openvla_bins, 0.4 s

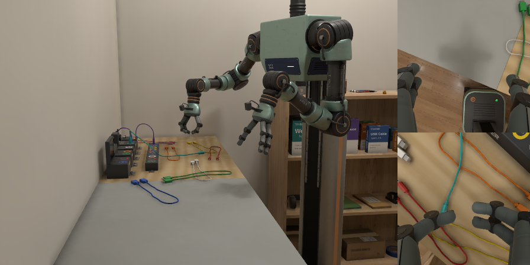R -43 7 1914, -11 99 -4, -75 -6 66, 21, tips 0 -20 130, 12 19 130, -12 19 131. L 180 43 1359, -36 93 -1, -42 -15 90, 126, tips 0 75 145, 12 -74 147, -12 -74 147. Base. Camera 1228, -1 -99 -17

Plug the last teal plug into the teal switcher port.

164 161 139 165 173 103 43 128 128 128 128 128 128 128 128 128 128 128 128 128 128 128 255 128 128 128 128 128 128 128 128 128 128 128 128
